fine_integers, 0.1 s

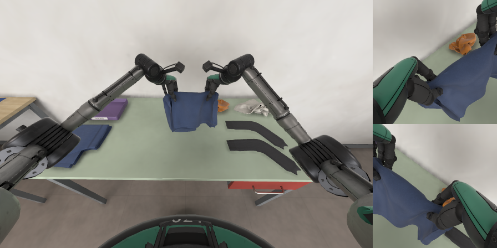R 593 -100 1117, -1 21 -98, 98 17 3, 3, tips 17 31 124, 21 49 125, 7 51 124, -12 44 120, -27 78 110. L 596 53 1112, -1 -20 -98, -98 18 -2, 4, tips 17 -32 124, 22 -51 126, 7 -51 124, -12 -46 121, -27 -49 109. Base. Head 0 46. Camera 86 0 1459, 69 0 -73, 0 -100 0
59257,-10017,111712,-19239,-22927,-2370,337,1683,3145,12393,2127,4898,12521,666,5065,12352,-1197,4365,12001,-2714,7838,10961,59583,5301,111213,19122,-23039,2186,384,1691,-3217,12388,2196,-5121,12596,694,-5081,12430,-1170,-4626,12109,-2730,-4866,10938,0,0,0,-11,7993

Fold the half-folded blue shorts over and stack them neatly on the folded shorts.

59228,-10022,111786,-19233,-22928,-2359,0,2044,7345,10186,1785,2392,11113,530,4140,11859,-1162,4220,11909,-2699,7825,10961,59556,5310,111289,19125,-23039,2172,0,2128,-7541,10075,1781,-2370,11140,513,-4089,11909,-1119,-4276,11849,-2762,-4872,10930,-4,9,-1,1,7994
